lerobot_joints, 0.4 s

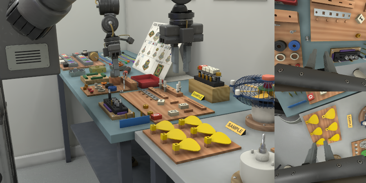R joints 135 46 -131 120 -70 23 -113, 451 -349 1074, 0 0 -100, 100 0 0, 21. L joints 111 31 -121 136 -51 -6 2, 389 162 955, 4 -22 -97, -12 -97 22, 22. Torso joints 747. Base. Camera 69 -1175 1274, 28 92 -28, 95 -30 -3
{"right_j1.pos": 135.0, "right_j2.pos": 46.0, "right_j3.pos": -131.4, "right_j4.pos": 119.9, "right_j5.pos": -69.5, "right_j6.pos": 22.6, "right_j7.pos": -113.0, "right_grip.pos": 19, "left_j1.pos": 111.0, "left_j2.pos": 31.3, "left_j3.pos": -121.4, "left_j4.pos": 136.2, "left_j5.pos": -51.0, "left_j6.pos": -6.0, "left_j7.pos": 2.4, "left_grip.pos": 20, "t1.pos": 746.9, "forward.pos": 0.0, "left.pos": 0.0, "turn_left.pos": 0.0}

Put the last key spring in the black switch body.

{"right_j1.pos": 134.6, "right_j2.pos": 46.0, "right_j3.pos": -131.5, "right_j4.pos": 119.9, "right_j5.pos": -69.3, "right_j6.pos": 22.1, "right_j7.pos": -112.9, "right_grip.pos": 19, "left_j1.pos": 105.7, "left_j2.pos": 38.3, "left_j3.pos": -125.5, "left_j4.pos": 131.9, "left_j5.pos": -49.8, "left_j6.pos": -8.6, "left_j7.pos": 5.7, "left_grip.pos": 20, "t1.pos": 750.5, "forward.pos": 0.0, "left.pos": 0.0, "turn_left.pos": 0.0}
